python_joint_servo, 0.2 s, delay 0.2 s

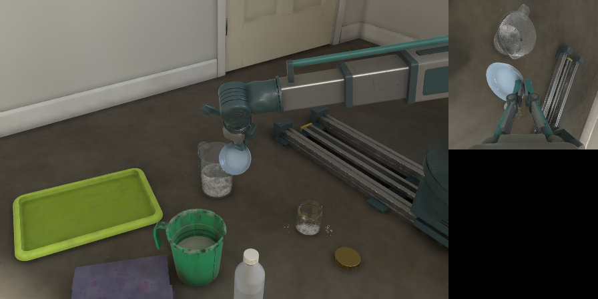R joints -9 80 109 117 -32 -88 33, 712 -16 247, -2 -54 -84, -35 -79 51, 4. Torso joints 71. Base. Camera 618 929 869, 12 -82 -56, -99 -15 1
arm.servo_j([-0.158, 1.393, 0.109, 0.117, -0.554, -1.528, 0.580])
arm.gripper.move(0.004)
torso.move(0.071)
base.move(0.000, 0.000, 0.000)

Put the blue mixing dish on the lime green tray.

arm.servo_j([-0.055, 1.434, 0.152, 0.160, -0.344, -1.436, 0.572])
arm.gripper.move(0.000)
